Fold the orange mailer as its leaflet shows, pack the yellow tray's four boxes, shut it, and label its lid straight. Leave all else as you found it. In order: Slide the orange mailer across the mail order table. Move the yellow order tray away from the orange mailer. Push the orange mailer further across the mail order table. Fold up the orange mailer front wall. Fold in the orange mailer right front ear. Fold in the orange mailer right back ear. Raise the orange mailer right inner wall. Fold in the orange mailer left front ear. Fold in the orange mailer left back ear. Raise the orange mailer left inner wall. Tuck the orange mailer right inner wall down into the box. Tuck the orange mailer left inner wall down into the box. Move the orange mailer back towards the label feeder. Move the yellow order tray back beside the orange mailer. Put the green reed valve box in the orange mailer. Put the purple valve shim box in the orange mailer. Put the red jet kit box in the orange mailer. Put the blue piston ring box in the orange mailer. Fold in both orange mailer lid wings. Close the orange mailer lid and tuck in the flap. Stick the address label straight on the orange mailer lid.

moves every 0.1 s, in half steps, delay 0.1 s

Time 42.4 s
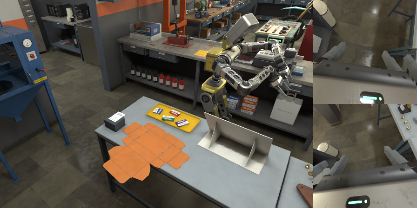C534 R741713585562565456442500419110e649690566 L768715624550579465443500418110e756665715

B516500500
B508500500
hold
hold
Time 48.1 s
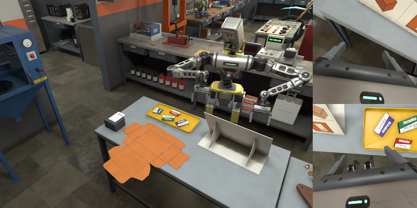C534 R577731586491597476407500536110e528691645 L681757549476577440407500537110e759683586

B505500449
L503500500 B505500455
R500500500 B505500461
B504500467
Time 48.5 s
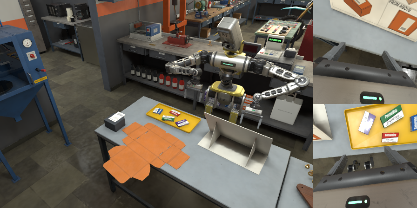C534 R565730596487597477414500550110e526691663 L662757544467577445414500552110e744683568

R501500499 B503500473
B502500479
B501500486
R501500499 L503500500 B501500493
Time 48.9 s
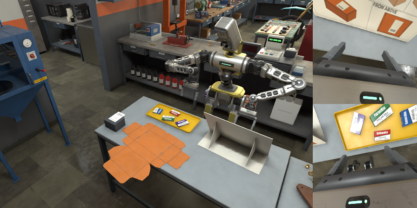C534 R559731603485597479418500558110e526691672 L651757542463577448419500559110e735682559

hold
hold
hold
hold
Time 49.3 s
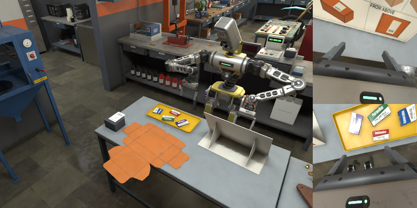C534 R558731603485597479419500559110e526691673 L650757542462577448420500560110e734682558

R465514517500500500488 L483520471
R428528534499500501477 L466542442500502500500
R413536542 L459548433
R416534542499500501488 L460544434500502500500
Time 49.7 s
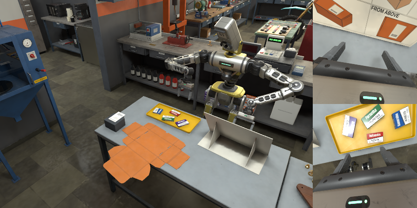C534 R548735608484596478419500559087e525691682 L645763533461577449420500561110e730684555

R417532541 L466538442
R417532541499498501488 L468528452e459506479
R417532541 L473516464
R417532541497500500489 L477504471
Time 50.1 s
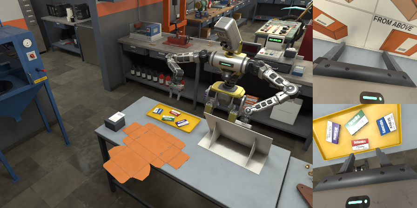C534 R529742617484596478419500558063e527688699 L637770521461577449421500561110e720687549

R417534541 L482502473500500500500
R415534539499500501488 L480502471
R415532539 L479504473
R417532541499500501488 L485500478
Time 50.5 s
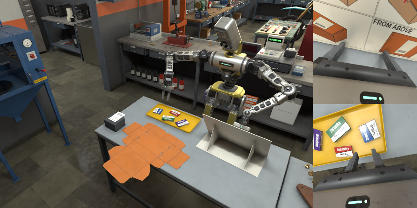C534 R511749626484596476418500558040e530684709 L633770516460577450421500562110e715688548

R418534539497500503500 L507482507
R424532536 L529460540500500500496
R453516525 L527440560501500499500e543472515
R485504508 L504434564503500497485e522470506
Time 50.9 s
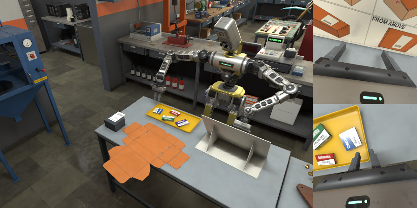C534 R494756635482595475418500558028e531684712 L636764520461577450421500561106e718686548

L463450558508498494500e471480484
L427472553514498491486
L409484549515498489500
L406486547514498488486
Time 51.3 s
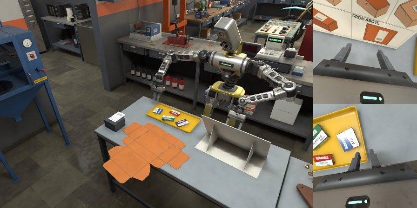C534 R493756635482595475418500558028e531684712 L625755533465582455421499561077e713681546

L407486548514498488500e384494481
L407486548514498491486e386488491
L407488548514498491500
L407488548514498491486
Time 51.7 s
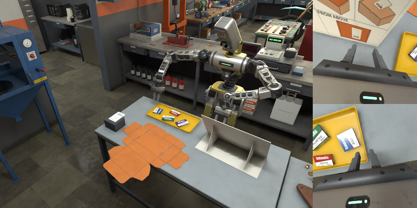C534 R493756635482595475418500558028e531684712 L605752543473589463419500559049e688680541

L409488547514498491500
L407492542514498491493
L404502534511500491500e400508536
L401514523508500494500e403512544
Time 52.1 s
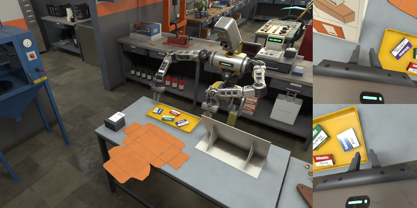C534 R493756635482595475418500558028e531684712 L584750553481594473418500558028e665681545

L403528509e407522551
L412538498
L446526494
hold
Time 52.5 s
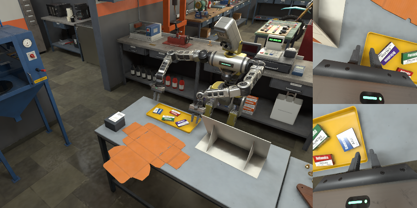C534 R493756635482595475418500558028e531684712 L564756555483595476418500558028e644685556

hold
hold
hold
hold
R500540500 L497540497
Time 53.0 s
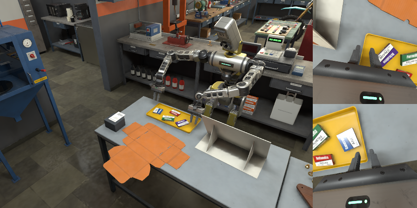C534 R493756635482595475418500558028e531684712 L564756554482595475418500558028e643686558

R500576500 L496576496
R500576500 L496576499500502500500
R500552500 L499552499
R500526500e495502487 L501528499
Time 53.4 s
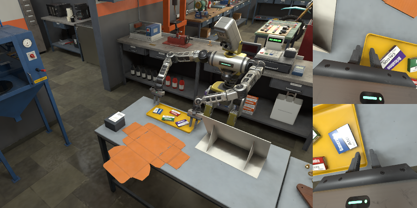C534 R493768635482595475418500558028e530688709 L563768554482595475419500558028e641694561

R500508500e497496494
L500500500
R501502501500502500472 L500500503500500500472
L500500500
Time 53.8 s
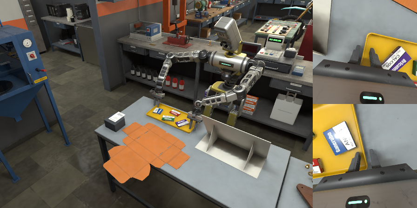C534 R493772635482595475418500558028e530689708 L563772554482595475419500559028e641696562

R500500500500500500500
hold
hold
hold
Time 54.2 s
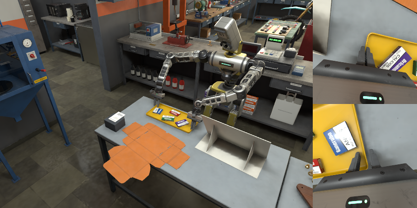C534 R493772635482595475419500558014e530689708 L563772554482595475419500558003e641696562

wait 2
R500498500 L500498500
R500492500 L500492500
R500484500 L500484500
R499480499 L500480500500500500500
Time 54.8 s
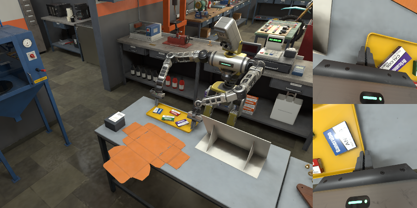C534 R493771635482595475419500558002e530688708 L563771554482595475419500558003e641696562

R499482499 L500482500e500482494
R500486500 L500488500
hold
hold
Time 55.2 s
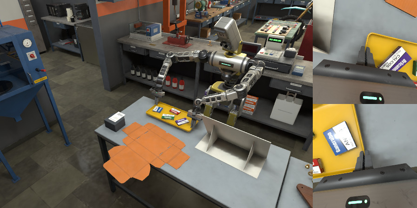C534 R493768635482595475419500558002e530687709 L563768554482595475419500558003e641693561

L500498500
R503500500 L503498503
R513500509 L513498512
R526498521 L525498523
R535498527 L534498528
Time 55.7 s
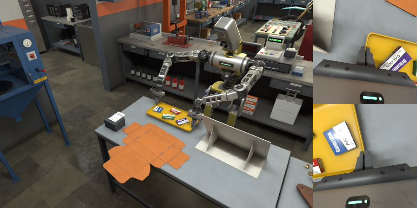C534 R494768636482595475419500558002e530687710 L564768555482595475419500558003e642693560

R540498528 L538498529
R544500529 L542500531
R549498529 L547500529
R558498523 L555498523
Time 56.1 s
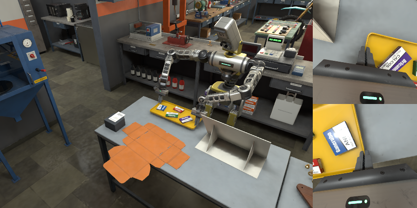C534 R503768642482595475419500558002e533682716 L572768561482595475419500558003e648692555

R562498516 L562498516e540490474
R567500501500502500500 L565500503e546488474
R570500488 L569500490e555488472
R573500477 L570500477500502500500
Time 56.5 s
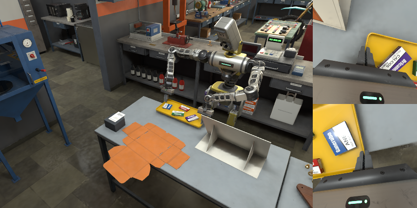C534 R516768645481595475419499559003e535679720 L586768564482595475419500558003e657690550

R571500467 L568500467
R570498459 L567498459
R570498456 L567498456
R571498451 L569500452e573480485
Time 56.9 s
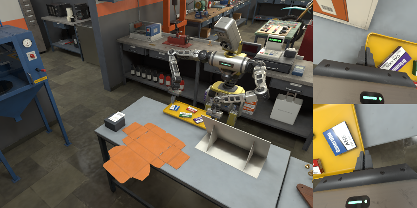C534 R532768639481595475419499559003e533684716 L601768557481595475419500559003e672688544

R573500450499502499500 L568500449
R573500447 L568498446500502500500
R574498446e493554431 L571500446
R572498444e498554422 L570500444
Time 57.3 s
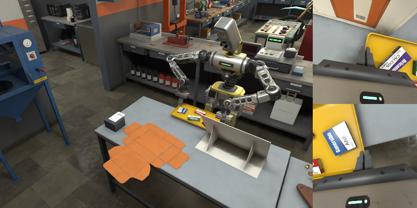C534 R547768628481595475420499560003e531695705 L616768546481595475420500559003e689685542

R572498444e503554419 L570500444
R572500444 L570498444
R572500444 L570498444501502499500
R571498446499502499500 L567500445
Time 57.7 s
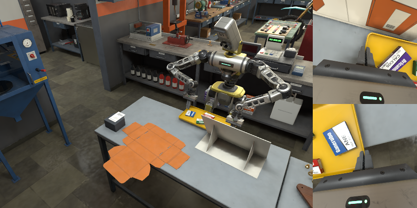C534 R563768616481595476420499560003e531708687 L632768534481595475420500560003e706682544

R571498446 L567500447e552486517
R570500447 L567500447
R570500447 L564500448500502500500
R567498447e542526422 L563500449
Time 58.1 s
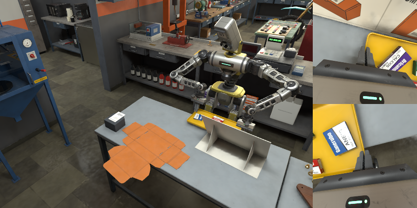C534 R579768605481595476420500560003e538718669 L647768522481595476420500560003e718679548

R564498450e543520426 L560498449
R563498452499502499500e547516434 L557498452
R560500455e550514440 L556498454
R556500456e547510445 L553498456500502500500
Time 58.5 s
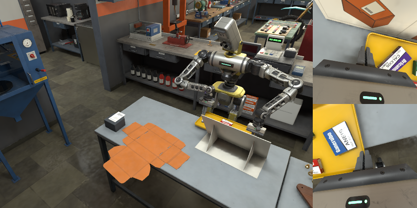C534 R593768594481595476421500561003e548723653 L660768511481595476421500561003e726679552

R553500456 L551500459
R551498459 L546498461
R548500462 L544498464
R542500465 L539500466
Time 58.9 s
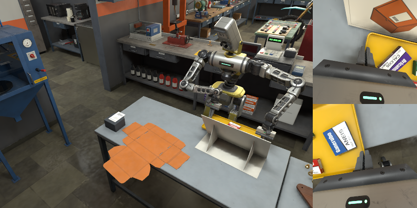C534 R605768585481595476421500561003e559724642 L672768502481595476421500561003e730679554

R540500468499502499500 L537500469500502500500
R537498471 L534498472
R531500474 L527500476
R518506484 L516506485
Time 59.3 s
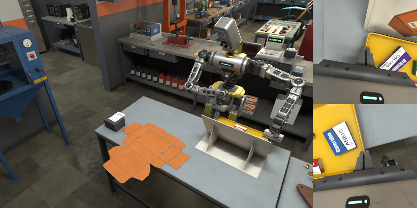C534 R614768579481595476421500562003e567725635 L680768495481595476421500562003e731679555

R507514493 L504512496
R500518497 L499514501
R499518499500500500510 L499516501500500500510
R499512499500500500507 L497512500500502500507
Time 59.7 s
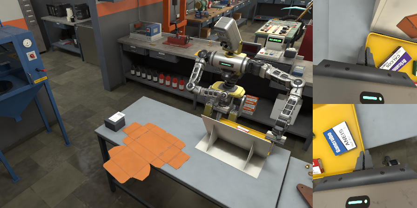C534 R616770577481595476421500562002e570725634 L683770493481595476421500562003e731680555

hold
L500500500500500500500
R499502501500500500508 L501500501500500500508
L501500499500500500500
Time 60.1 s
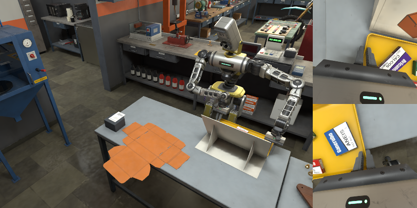C534 R616772576481595476421500562009e570726634 L682772493481595476422500562009e730680554

L501500499
hold
R500500500500500500509 L500500500500500500509
hold
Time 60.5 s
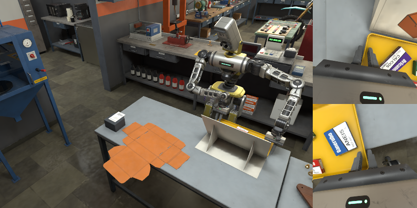C534 R616772577481595476421500562017e570726634 L682772493481595476422500562017e730680554

R500494500 L500496500
R500470500e494486489 L500470500e509484505
R500442500 L500442500
R500430500 L500430500
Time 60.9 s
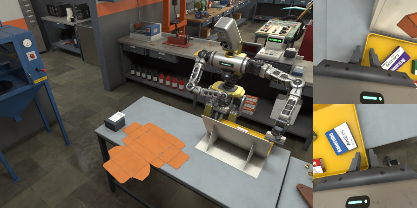C534 R616769577481595476421500562026e570725633 L682769493481595476422500562026e731679555

R500436500 L500436500
R500462500 L500462500
R500488500 L500488500
hold
